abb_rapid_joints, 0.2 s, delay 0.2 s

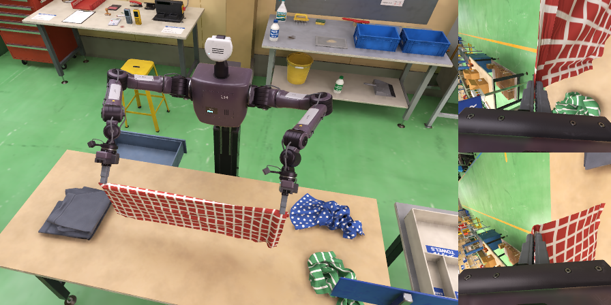R joints 128 64 -122 94 -49 -7 29, 668 -371 1199, 75 0 -67, -67 0 -75, 2. L joints 131 64 -126 95 -48 -6 -151, 667 375 1199, 75 0 -67, -67 0 -75, 3. Torso joints 794. Base. Camera 1369 291 2217, -68 -13 -72, -20 98 1
T_ROB_R: MoveAbsJ [128.2,64.3,-121.6,94.5,-49.4,-7.3,29.0], vmax, fine, tool0;
T_ROB_R: g_MoveTo 2.0;
T_ROB_L: MoveAbsJ [131.2,64.1,-125.6,94.8,-48.0,-6.3,-150.7], vmax, fine, tool0;
T_ROB_L: g_MoveTo 2.6;
Set_torso [794.3];
Set_base [0.0,0.0,0.0];

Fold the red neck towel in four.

T_ROB_R: MoveAbsJ [125.0,61.1,-121.4,88.9,-46.7,-5.6,27.6], vmax, fine, tool0;
T_ROB_R: g_MoveTo 0.0;
T_ROB_L: MoveAbsJ [128.0,61.0,-125.6,89.4,-45.2,-4.6,-151.7], vmax, fine, tool0;
T_ROB_L: g_MoveTo 0.0;
Set_base [0.1,-0.1,0.0];
